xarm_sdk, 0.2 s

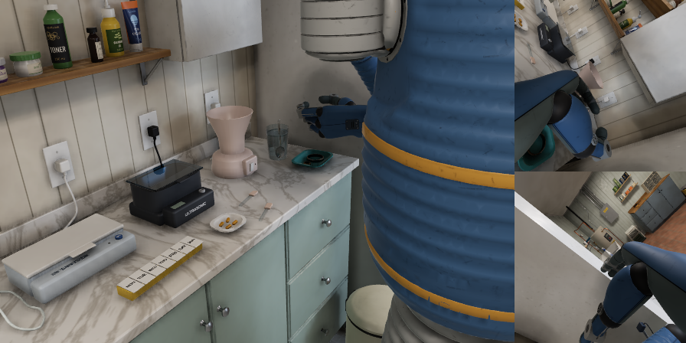R 561 -59 504, 91 39 -14, 39 -92 0, 154, tips 26 -17 196, 37 167 199, 7 168 200, -22 168 194. L 785 141 201, 95 31 6, 30 -95 13, 22, tips 29 -41 176, 31 -108 178, 11 -70 119, -18 -65 106. Camera -677 514 624, 91 -11 -40, -14 -99 -5
right.set_servo_cartesian([560.9, -59.0, 504.4, 180.0, -81.8, 23.2])
right.set_gripper_position(850)
right.move_thumb(26.3, -17.3, 196.4)
right.move_index(37.1, 167.0, 198.5)
right.move_middle(7.0, 167.8, 199.6)
right.move_ring(-22.1, 168.4, 193.7)
left.set_servo_cartesian([785.3, 140.8, 200.6, 67.2, -81.7, 130.4])
left.set_gripper_position(120)
left.move_thumb(29.3, -41.5, 176.2)
left.move_index(30.7, -108.5, 177.9)
left.move_middle(10.9, -69.8, 119.2)
left.move_ring(-18.4, -64.8, 106.3)

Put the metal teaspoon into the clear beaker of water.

finish()
